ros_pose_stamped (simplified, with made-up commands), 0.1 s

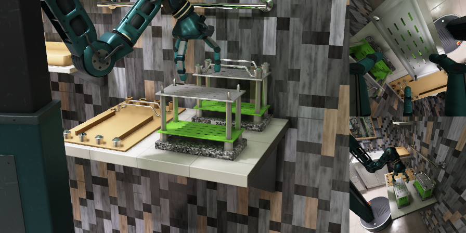R 360 -329 220, 3 -4 -100, -24 97 -4, 112, tips 0 -69 152, 53 31 152, -54 31 152. Base. Camera -945 -521 525, 93 18 -32, 18 -98 -3
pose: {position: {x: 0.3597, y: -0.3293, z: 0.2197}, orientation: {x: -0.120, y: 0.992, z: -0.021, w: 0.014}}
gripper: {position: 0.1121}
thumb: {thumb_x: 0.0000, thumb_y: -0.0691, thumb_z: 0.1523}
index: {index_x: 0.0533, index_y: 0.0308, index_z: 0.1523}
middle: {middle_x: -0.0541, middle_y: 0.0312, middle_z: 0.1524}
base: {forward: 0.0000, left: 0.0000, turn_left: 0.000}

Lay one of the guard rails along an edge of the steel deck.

pose: {position: {x: 0.3730, y: -0.3003, z: 0.2198}, orientation: {x: -0.120, y: 0.992, z: -0.019, w: 0.021}}
gripper: {position: 0.0925}
thumb: {thumb_x: 0.0000, thumb_y: -0.0607, thumb_z: 0.1523}
index: {index_x: 0.0423, index_y: 0.0247, index_z: 0.1523}
middle: {middle_x: -0.0430, middle_y: 0.0252, middle_z: 0.1524}
